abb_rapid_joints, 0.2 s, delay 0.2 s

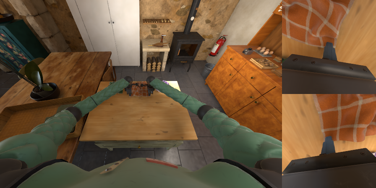R joints 43 24 -61 81 47 -88 -48, 806 -92 793, 1 1 -100, 100 8 1, 0. L joints 42 26 -59 82 47 -88 -41, 805 118 793, 1 0 -100, -100 -8 -1, 0. Torso joints 854. Base. Head 0 50. Camera 142 0 1609, 64 0 -77, 0 -100 0
T_ROB_R: MoveAbsJ [43.2,24.2,-60.5,81.1,47.5,-87.6,-48.5], vmax, fine, tool0;
T_ROB_R: g_MoveTo 0.0;
T_ROB_L: MoveAbsJ [42.1,25.8,-58.9,82.0,47.4,-87.9,-40.9], vmax, fine, tool0;
T_ROB_L: g_MoveTo 0.0;
Set_torso [854.5];
Set_base [0.0,0.0,0.0];
Set_head [-0.1,49.9];

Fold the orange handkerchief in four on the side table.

T_ROB_R: MoveAbsJ [42.1,25.0,-60.2,82.9,47.0,-88.3,-45.8], vmax, fine, tool0;
T_ROB_L: MoveAbsJ [41.5,27.0,-59.2,83.6,47.9,-88.0,-42.5], vmax, fine, tool0;
